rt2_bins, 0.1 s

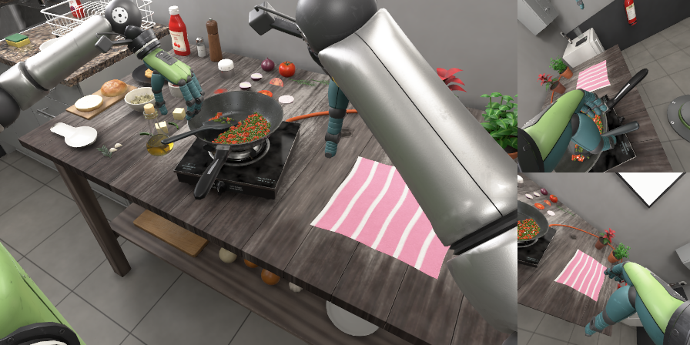R 528 -210 405, 0 0 -100, 100 0 0, 96, tips 15 -12 123, 21 106 124, 4 106 125, -13 107 122, -28 104 102. L 554 225 267, -12 -2 -99, -33 94 2, 52, tips 15 -14 124, 21 -80 125, 4 -80 125, -12 -81 122, -27 -83 109. Camera 103 -391 728, 57 48 -67, 61 -79 -6

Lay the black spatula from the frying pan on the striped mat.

0 128 128 128 128 128 128 0 128 128 128 128 128 128 128 128 128 128 128 128 128 128 128 125 129 122 127 129 115 116 128 128 128 128 128 128 128 128 128 128 128 128 128 128 128
